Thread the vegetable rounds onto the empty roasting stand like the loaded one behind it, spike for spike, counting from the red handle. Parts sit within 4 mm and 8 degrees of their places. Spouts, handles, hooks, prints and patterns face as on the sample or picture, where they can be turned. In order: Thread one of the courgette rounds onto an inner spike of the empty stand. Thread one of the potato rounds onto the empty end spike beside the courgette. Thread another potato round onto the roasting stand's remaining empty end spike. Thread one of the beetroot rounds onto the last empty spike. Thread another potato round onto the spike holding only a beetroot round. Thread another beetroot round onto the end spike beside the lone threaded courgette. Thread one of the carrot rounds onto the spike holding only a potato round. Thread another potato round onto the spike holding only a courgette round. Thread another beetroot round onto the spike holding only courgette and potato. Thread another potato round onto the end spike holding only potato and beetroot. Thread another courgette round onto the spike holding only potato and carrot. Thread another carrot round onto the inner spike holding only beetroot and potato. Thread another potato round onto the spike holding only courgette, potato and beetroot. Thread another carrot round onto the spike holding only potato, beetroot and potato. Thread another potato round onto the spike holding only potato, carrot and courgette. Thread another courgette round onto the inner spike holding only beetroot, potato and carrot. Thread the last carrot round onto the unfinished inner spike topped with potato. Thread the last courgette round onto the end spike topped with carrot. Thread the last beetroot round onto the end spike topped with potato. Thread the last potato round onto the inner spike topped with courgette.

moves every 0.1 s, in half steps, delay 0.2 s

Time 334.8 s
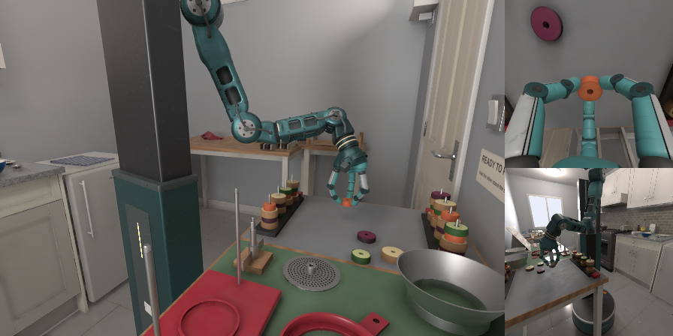C514 R570569442501600499450501586029t500479651i521512651m480511652e495520457

R395458519500514503500
R392460518500514503500
R392464518500514503500
R394468517501514502500
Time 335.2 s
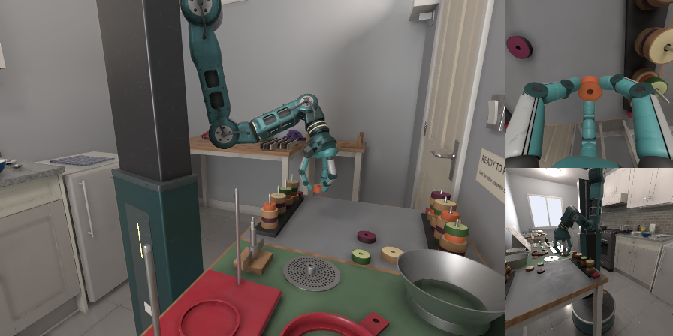C514 R549560446501600499458501591029t500479651i521512651m480511652e478523458

R401474516501514502500
R411482513501512502500t500515492i473485484
R437498509500508503500
R465510506
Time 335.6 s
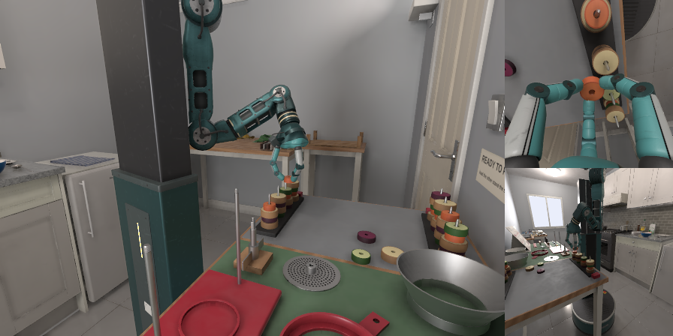C514 R528555449501600500467500594028t500482650i522513652m479512652e462523456

R487510503i472485484m528486483
Ri472486484m528486483
Ri472486484m528486483
R500500500t500515493i472486484m528486483
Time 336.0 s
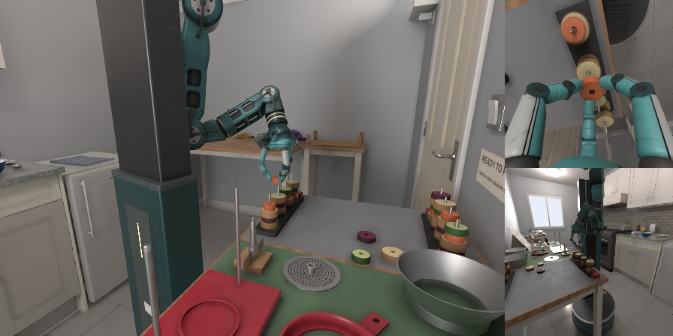C514 R523556450500600500468500595028t500482650i522513652m479512652e458522454

R499502498i472486484m529487483
R500504494500502500500i472486484m529487483
R503508492i471486484m529487483
R505510493i471487483m529487483
R503512497i471487484m529487483
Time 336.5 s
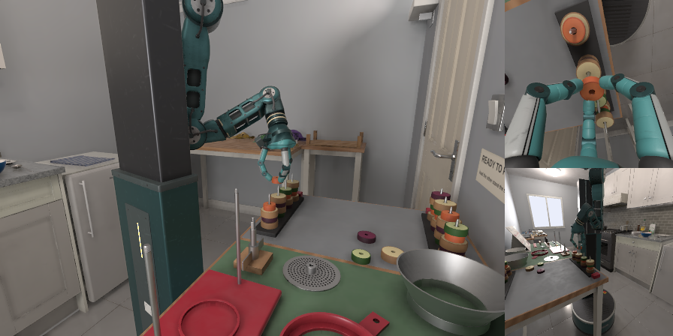C514 R524557449500600500469500595028t500482650i522513652m479512652e458522455

R500518500i471487484m529488483
R498522501t500514493i471487484m529488483
R498516501i471487483m530488483
Ri471488483m530488483
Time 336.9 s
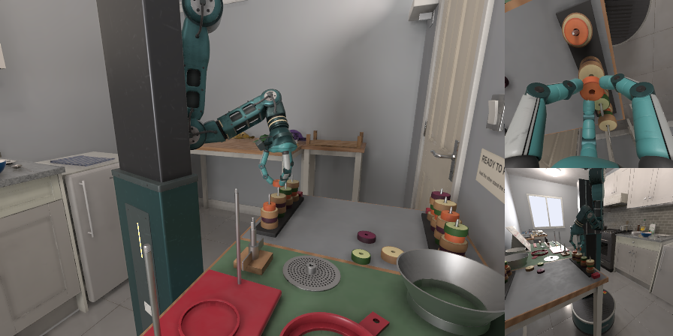C514 R524559449500600500469500595028t500482650i522513652m479512652e457522455

R500512500500500500500i471488484m530489483
Ri471488484m530489483
Ri470488484m530489483
Rt500510495i477490489m523490488
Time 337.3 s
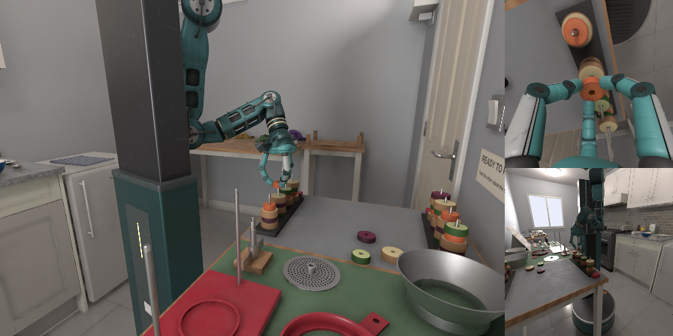C514 R524560449501600500469500595028t500482650i522513651m479512651e457522454

R498506501t500504498i492497497m509497497
R500502500t500499500i500500501m500500501
R500500500t500499500i501501500m499500500
Rt500498500i501501500m499501500
Rt500498500i501501499m499501499
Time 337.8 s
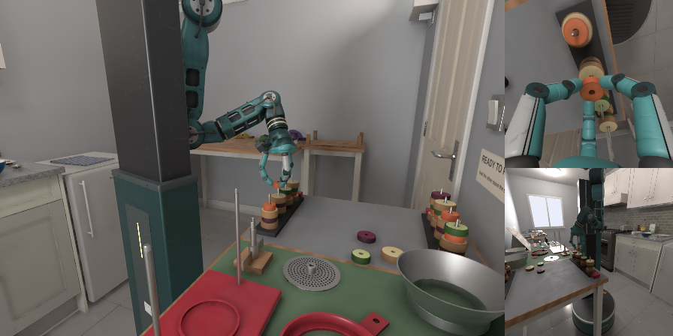C514 R524560449500600500469500595031t500481650i523513652m478513652e457522455

R500498503t500496500i503502500m497502500
R497484505m497502500
R497470508t500497500i501501500m498501500
R498476507t500495501
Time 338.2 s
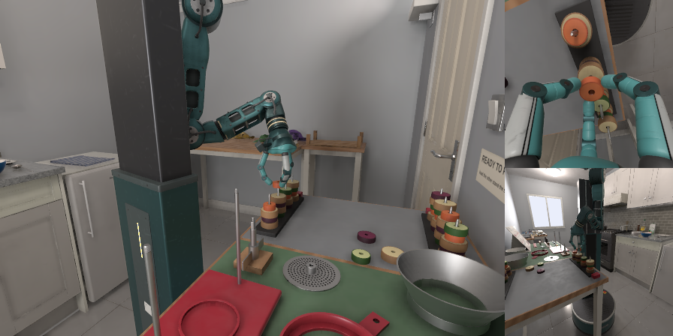C514 R524558449500600500469500595038t500477651i526515651m475514652e457522454

R500490503t500495501i499499500
Rt500495502i500500501
Rt500497501
Rt500501501i500500501m501499501
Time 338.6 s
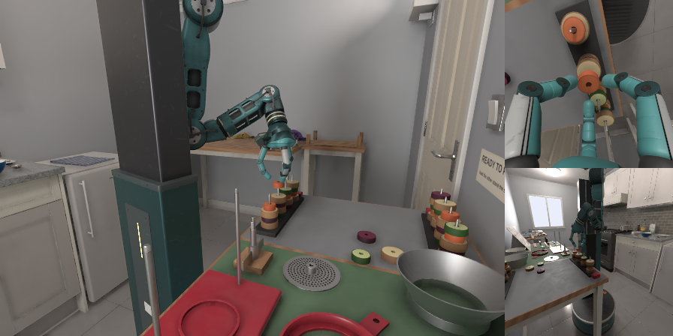C514 R523555450500600500469500595043t500471652i526515652m475515652e458522454

Rt500507500i494497500m506496500
Rt500512500i490494500m510495500
Rt500511500i490494500m510494500
Rt500505500i494497500m504498500
Rt500503500i495497500m504498500
Rt500503499i496498499m503498499
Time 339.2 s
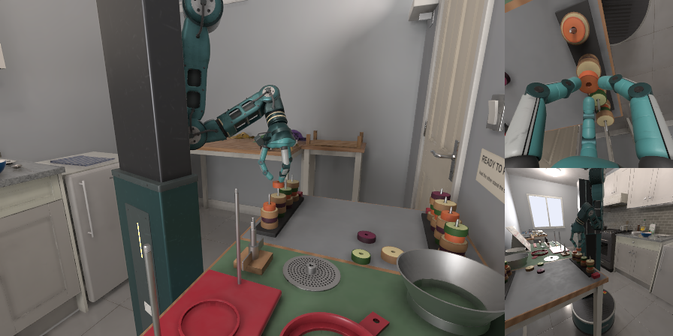C514 R523555450500600500469500595022t500482652i518510653m483510652e458522454

Rt500508497i491495496m509495496
R500502500t500501499i498499499m501499499
R500512500t500498501i501501501m499500501
R499526498t500496502
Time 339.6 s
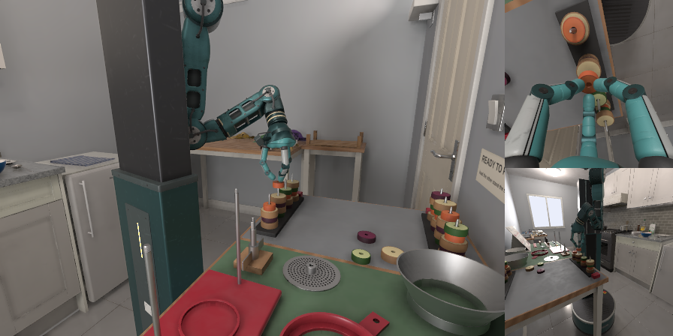C514 R523555450500600500469500595010t500487651i511507651m489507651e458522454

R499540498
R498554501
R498556501t500497502i503502502m497502502
R500548500i504503503
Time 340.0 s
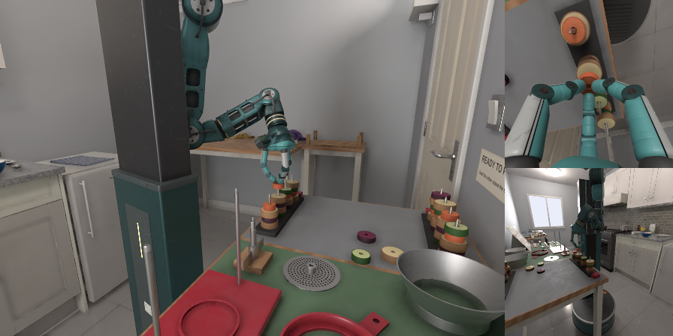C514 R523559450501600500469501595010t500486651i511506650m489507651e456522454

R498534501i505503503m495503503
Rt500496503i506503504
Rt500495503i506504504m494503504
Rt500494503i507504504m493504504
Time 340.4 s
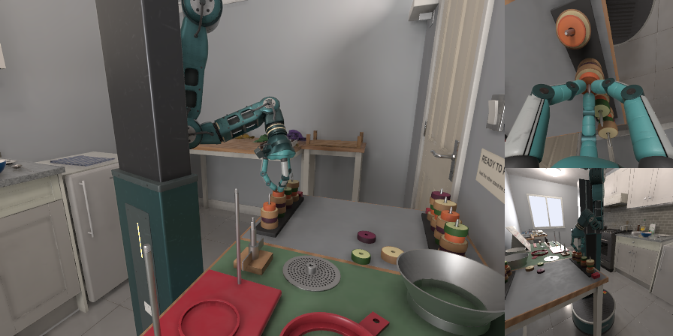C514 R524564450501600499469501595009t500487651i511506650m489506650e455522454

R498518501t500490503i510506504m490506504
R498506501t500483503i517510504m483510504
R500490500t500475502i525514503m476514503
R505476496t500474500i530517501m471517501
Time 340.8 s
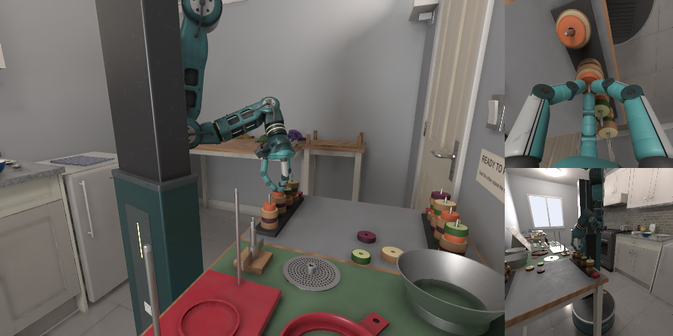C514 R523564450501600499469501595017t500482652i514508651m486508652e455522454

R514468485t500489499i517510499m485509499
R528476463t500499499i502501499m498501499
R544488441i494497499m505497499
R556502424
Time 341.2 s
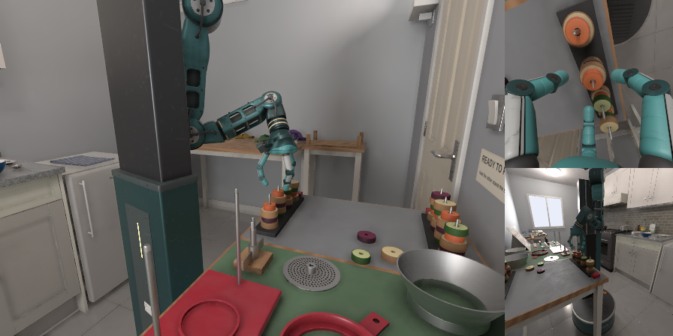C514 R526559446500600500469500595068t500460653i539522653m463522653e459523456

R562512418i496498500m503498500
R565520416t500501500i498499500m502499500
R563524417
R562528418
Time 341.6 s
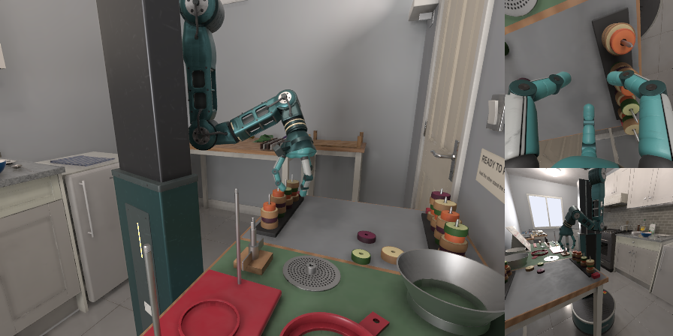C514 R539561430500600500469499595058t500463652i532519653m468519653e471523457

R562532418
R562534421
R562534421
R562536421
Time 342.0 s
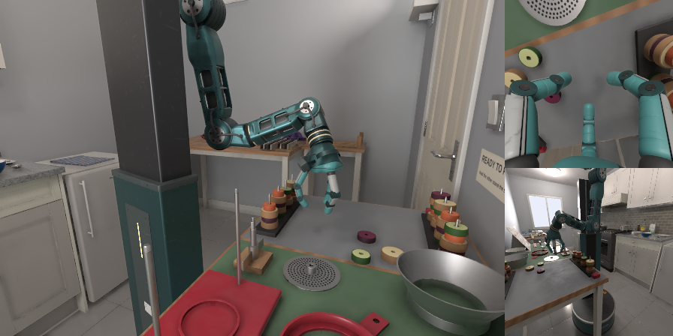C514 R551567413500600500469500595057t500464652i532518652m468518653e485522452

R560540422
R555544432
R547546444
R528542465
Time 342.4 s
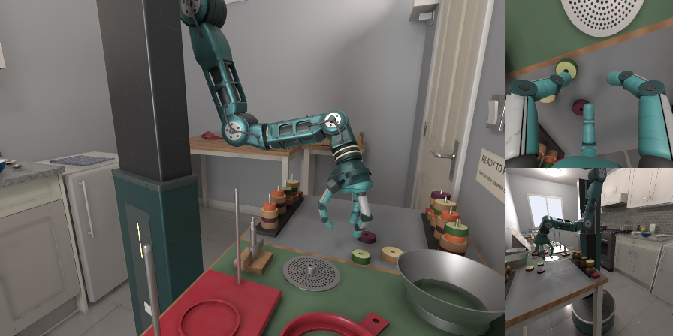C514 R563575397500600500469499595057t500464652i532518652m468518653e499518443

R514534485
R503520497
hold
hold
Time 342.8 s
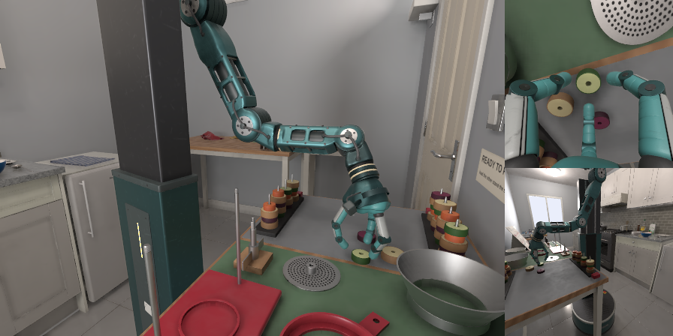C514 R567582392500600500469500595057t500464652i532518652m468518653e504515440

hold
R501516502500498500500t500503500i498499500m503498500
R501528502t500505500i496497500m505497500
R501526502
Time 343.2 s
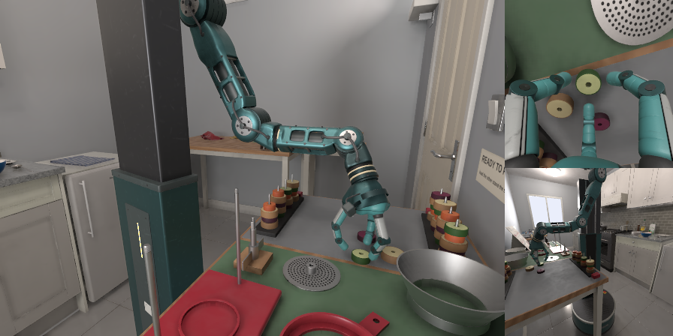C514 R567583392500600500469500595056t500464652i532518652m469518653e504515440

R501514502t500505500i496497500m505497500
R500506500t500505500i496497500m505497500
R500502500500500500500t500505500i496497500m505497500
Rt500505500i496497500m505497500
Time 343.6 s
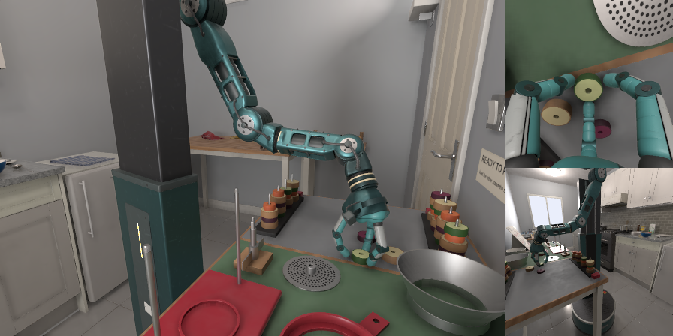C514 R567587393500600500468500595044t500470652i527515652m474515653e504515439

Rt500502500i499499500m505497500
Rt500503499i495497498m505497498
R500496500t500507497i490494496m510494495
R498480501t500510496i487493494m512493494
R491458505t500507497i490494496m509495496
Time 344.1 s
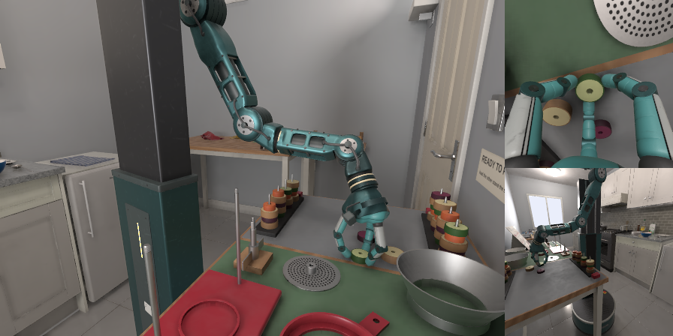C514 R567587393500600500468500595038t500473653i525514653m477513653e505515439

R473440521500502500500
R452432539t500507497m509495496
R432434553501504502500t500508497i489494496m511494495
R421440562501504502500t500509496i488493495m512493494
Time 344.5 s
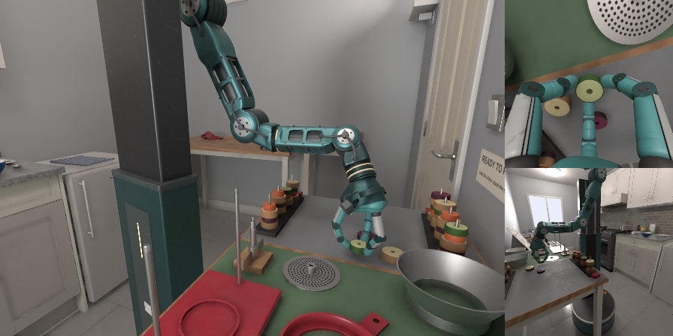C514 R564578395500600500469500595036t500474652i524514652m478513652e498518443

R417450566501506502500t500510496i487492494m513493494
R414456566
R412460567501506502500
R411462568501506502500i487492495
